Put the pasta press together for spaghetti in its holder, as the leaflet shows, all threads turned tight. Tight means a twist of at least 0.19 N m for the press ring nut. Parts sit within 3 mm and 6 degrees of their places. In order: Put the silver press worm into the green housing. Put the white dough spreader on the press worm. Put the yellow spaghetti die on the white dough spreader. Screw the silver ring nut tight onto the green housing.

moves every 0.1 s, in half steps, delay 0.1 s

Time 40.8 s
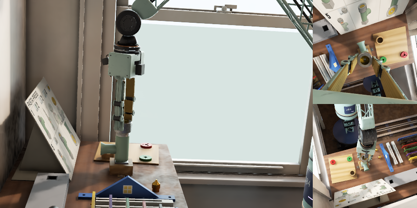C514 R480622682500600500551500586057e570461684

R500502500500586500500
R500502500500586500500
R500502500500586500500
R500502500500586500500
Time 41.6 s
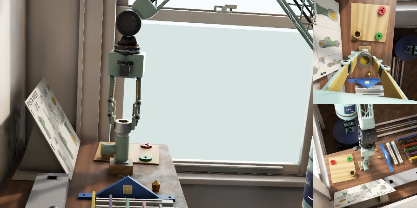C514 R480622682500600500598500479057e570461684

R500502500501586499500
R500502500500586500500
R501502501500586500500
R501502501500586500500
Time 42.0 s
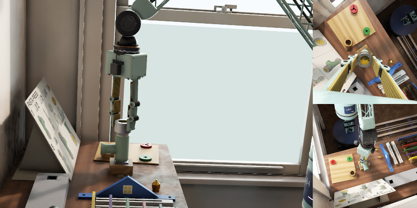C514 R480622682500600500567500426057e569461684

R500502500500586500500
R500502500500586500500
R500502500500586500500
R500502500500586500500
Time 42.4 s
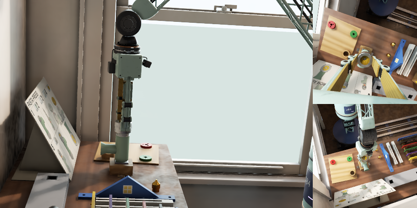C514 R480623682500600500510500401057e569461684

R500502500500586500500
R500502500500586500500
R501502499500586500500
R503502500500586500500
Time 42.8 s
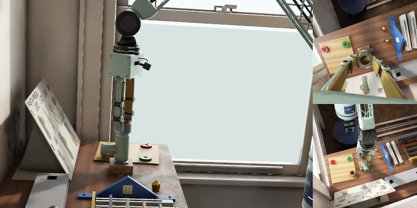C514 R480623682500600500450500413057e569461684

R501502499500586500500
R500502500500586500500
R500502500500586500500
R500502500500586500500
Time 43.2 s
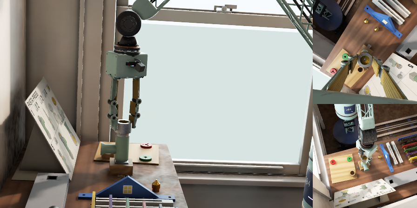C514 R480623682500600500409500459057e569461684

R501502499500586500500
R501502499500586500500
R500502500500586500500
R500502500500584500500
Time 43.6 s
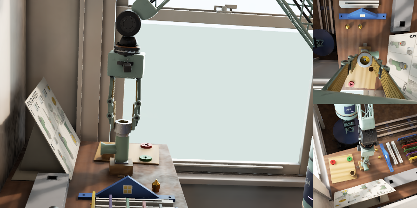C514 R480623682500600500402500520057e569461684

R500502500500584500500
R501502499500586500500
R500502500500586500500
R500502500500586500500
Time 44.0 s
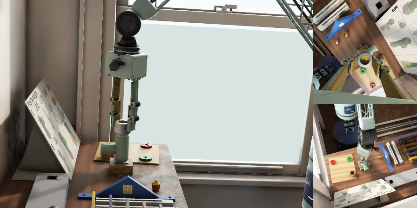C514 R480623682500600500432500573057e569461684

R500502500500574500500
R500502500500556500500
R500502500500532500500
R500502500500514500500
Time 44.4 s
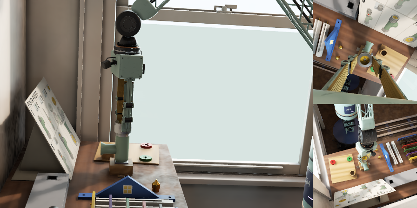C514 R480623682500600500474500597057e569461684

hold
hold
R500502500500498500511
hold
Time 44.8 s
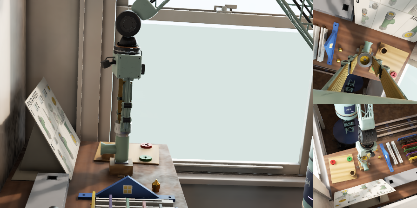C514 R480623682500600500477500597057e569461684

hold
hold
R500498500500492500500
R500500500500464500500
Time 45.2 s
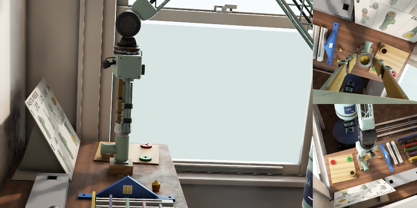C514 R480623682500600500476500597069e569461684

R500500500500434500500
R500500500500418500500
R500500500500416500500
R500500500500418500500
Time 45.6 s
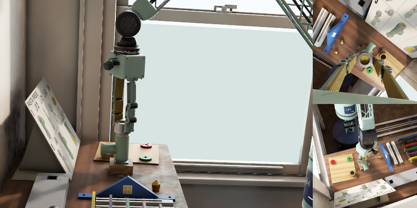C514 R480623682500600500435500576069e569461684

R500500500500418500500
R500500500500416500500
R500500500500416500500
R499500499500418500500
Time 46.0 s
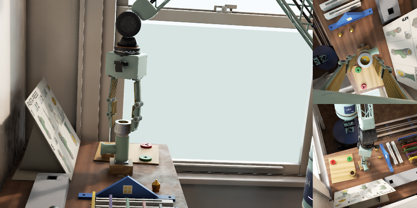C514 R480623682500600500403500525069e569461684

R500500500500418500500
R500500500500418500500
R500500500500418500500
R500500500500418500500
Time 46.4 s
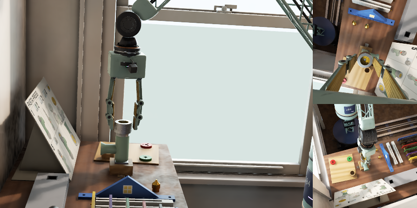C514 R480623682500600500406500466069e569461684

R500500500500416500500
R500500500500416500500
R500500500500418500500
R500500500500418500500
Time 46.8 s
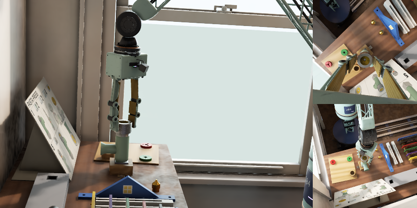C514 R480623682500600500442500418069e569461684

R500500500500418500500
R500500500500418500500
R500500500500418500500
R500500500500416500500
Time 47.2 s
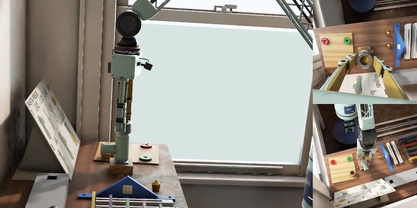C514 R480623682500600500498500400069e569461684

R500500500500416500500
R500500500500418500500
R500500500500418500500
R500500500500418500500
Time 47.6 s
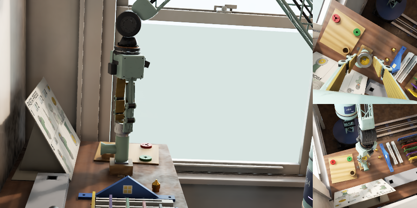C514 R480623682500600500555500417069e569461684

R500500500500416500500
R500500500500416500500
R500500500500418500500
R500500500500418500500
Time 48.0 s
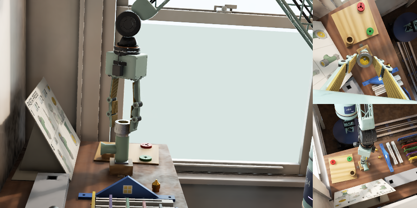C514 R480623682500600500593500464069e569461684

R500500500500418500500
R500500500500418500500
R500500500500418500500
R500500500500418500500
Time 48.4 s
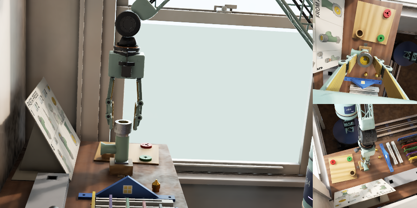C514 R480623682500600500597500523069e569461684

R500500500500418500500
R500500500500416500500
R500500500500416500500
R500500500500418500500
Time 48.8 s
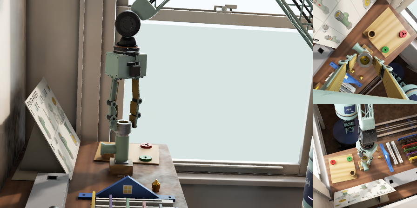C514 R480623682501600500567500574069e569461684

R500500500500424500500
R500500500500440500500
R500500500500462500500
R500500500500482500500
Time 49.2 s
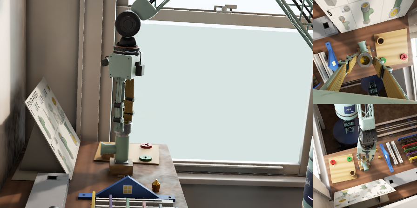C514 R480623682500600500524500597069e569461683

hold
hold
R500500500500502500460
R500500500500500500460
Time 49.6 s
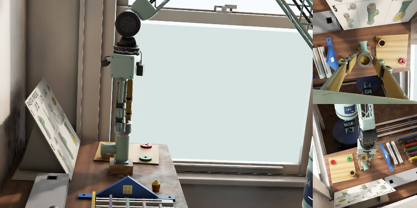C514 R480623682500600500519500598069e569461683

R500500500500500500460
R500500500500500500460
R500500500500500500490
R500500500500500500490
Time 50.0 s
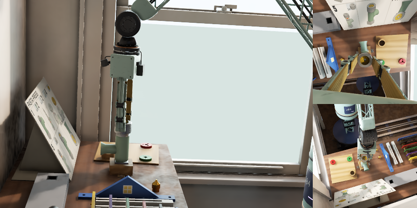C514 R480623682500600500519500598058e569461684

R500500500500514500490
R500500500500544500500
R500500500500570500500
R500500500500582500500
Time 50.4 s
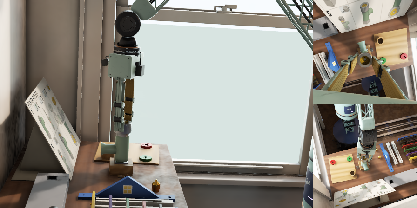C514 R480623682500600500546500589058e569461684

R500500500500582500500
R500500500500582500500
R500500500500582500500
R500500500500584500500
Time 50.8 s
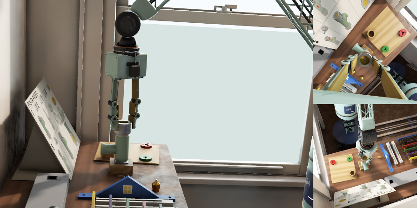C514 R480623682500600500588500548058e569461684

R500500500500584500500
R500500500500584500500
R500500500500582500500
R500500500500582500500
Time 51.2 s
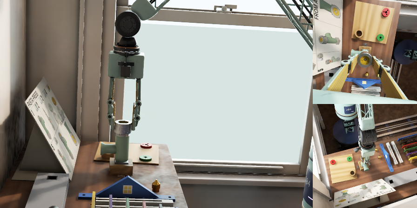C514 R480623682500600500599500489058e569461684

R501500501500582500500
R501500501500584500500
R500500500501584499500
R500500500501582499500
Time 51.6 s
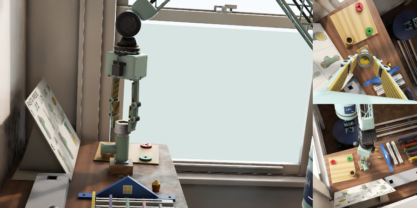C514 R480623682500600500575500434058e569461684

R500500500501582499500
R501500501500584500500
R501500501500584500500
R501500501500582500500
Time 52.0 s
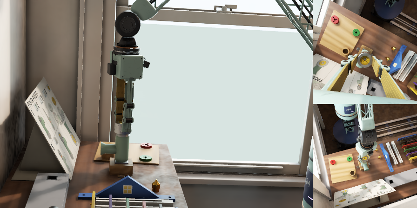C514 R480623682500600500525500403058e569462684

R501500499500582500500
R501500499500582500500
R500500500501582499500
R500500500501584499500
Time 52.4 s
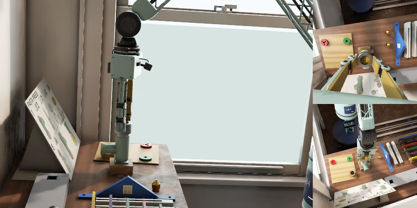C514 R480623682500600500466500406058e569461684

R500500500500584500500
R503500500500584500500
R500500500500582500500
R500500500501582499500
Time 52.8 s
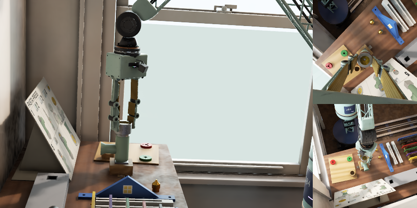C514 R480624682500600500418500442058e569461684

R500500500501582499500
R501500499500582500500
R501500499500584500500
R500500500500584500500
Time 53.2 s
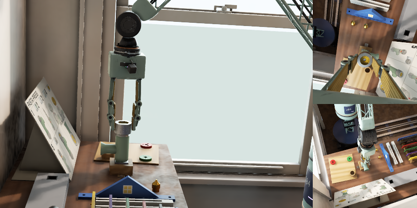C514 R480624682500600500400500498058e569461684

R500500500499582499500
R500500500499582499500
R500500500500582500500
R500500500500584500500
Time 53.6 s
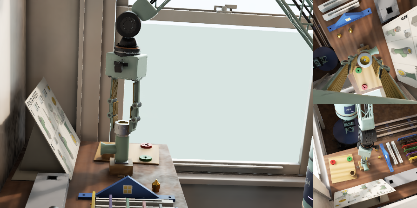C514 R480624682500600500417500555058e569461684

R500500500500584500500
R500500500499582499500
R500500500500572500500
R500500500500556500500
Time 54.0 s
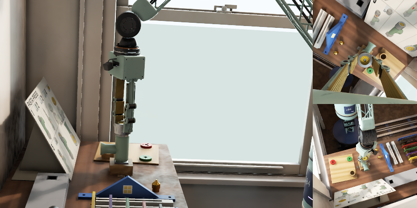C514 R480624682500600500460500592058e569462684

R500500500500536500500
hold
hold
hold
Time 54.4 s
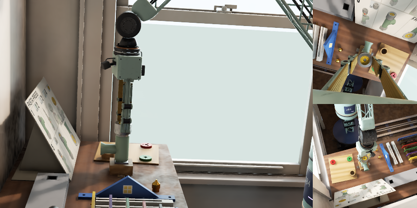C514 R480624682500600500476500597058e569462684

R500500500500500500510
hold
hold
hold
R500500500499482499500
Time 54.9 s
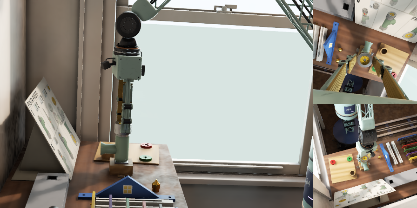C514 R480624682500600500476500597068e569462684

R500500500499448499500
R500500500500422500500
R500500500500414500500
R500500500500414500500
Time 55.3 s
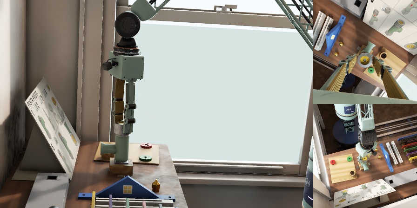C514 R480624682500600500440500580068e569462684

R500502500500414500500
R501500499500414500500
R500500500500414500500
R500500500500414500500
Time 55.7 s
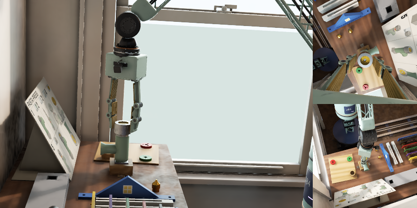C514 R480624682500600500405500530068e569462684

R500500500500414500500
R500500500500414500500
R500500500500414500500
R500500500500414500500
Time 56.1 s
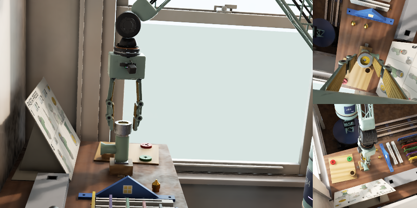C514 R480624682500600500405500468068e569462684

R500500500500416500500
R500500500499416499500
R500500500499414499500
R499500501500414500500
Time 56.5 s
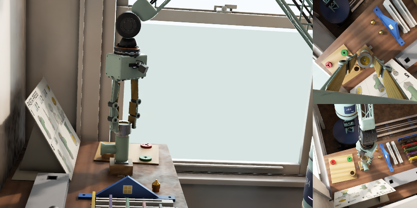C514 R480624682501600500442500419068e569462684

R500500500500414500500
R500500500500414500500
R500500500500414500500
R500500500500414500500
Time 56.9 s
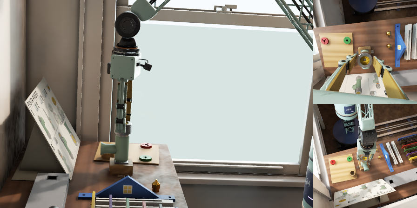C514 R480624682501600500500500400068e569462684

R500500500500414500500
R500500500500414500500
R500500500500414500500
R500500500500414500500
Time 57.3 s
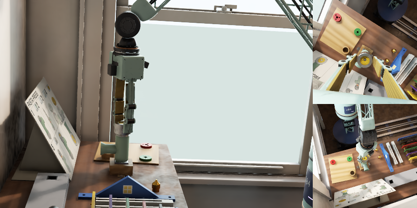C514 R480624682500600500559500419068e569462684

R500500500500414500500
R500500500500414500500
R500500500500414500500
R500500500500414500500
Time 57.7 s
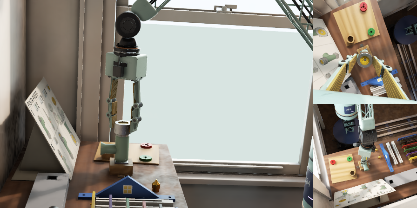C514 R480624682500600500595500469068e569462684

R500500500500414500500
R500500500499416499500
R500500500499414499500
R500500500500414500500
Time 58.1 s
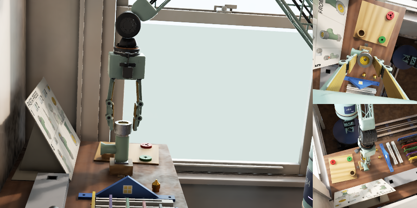C514 R480624682501600500595499530068e568462684

R500500500499414501500
R500500500500414500500
R501500501500414500500
R500500500500418500500
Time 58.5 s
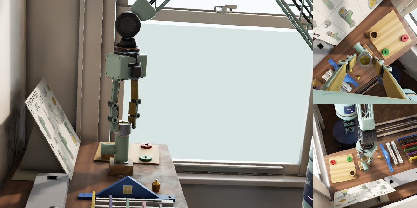C514 R480624682500600500559500581068e569462684

R500500500500436500500
R500500500500456500500
R500500500500478500500
hold
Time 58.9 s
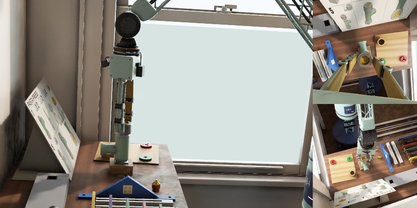C514 R480624682500600500521500598068e569462684

hold
R500500500500502500460
R500500500500500500460
R500500500500500500460
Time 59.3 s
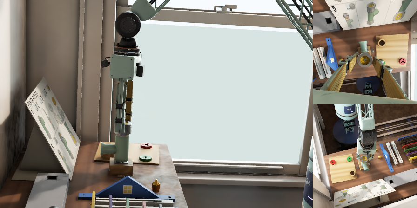C514 R480624682500600500520500598068e569462684

R500500500500500500460
R500500500500500500490
R500500500500500500490
R500500500500508500490
